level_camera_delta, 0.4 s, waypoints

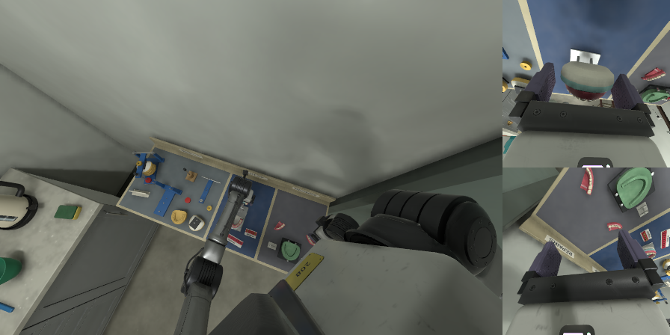R 289 739 6, 0 100 0, -76 0 -65, 94. L -46 834 152, -3 100 -8, 94 0 -33, 94. Base. Camera 961, 0 94 35, 100 0 0

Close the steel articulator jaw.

L500506500500500500500 B500500500
